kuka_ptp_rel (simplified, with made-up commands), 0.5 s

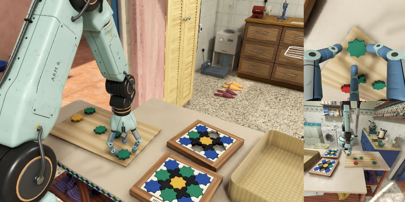R joints -2 26 122 -1 24 -89, 392 16 53, 0 0 -100, -4 100 0, 58, tips 0 -37 147, 32 18 146, -32 18 146. Torso joints 285. Base. Camera -229 -378 641, 80 37 -48, 42 -91 0

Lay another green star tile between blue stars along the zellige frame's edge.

PTP_REL {A1 -0.23, A2 0.59, A3 0.31, A4 -0.10, A5 -0.90, A6 0.32}
GRIP(58.4)
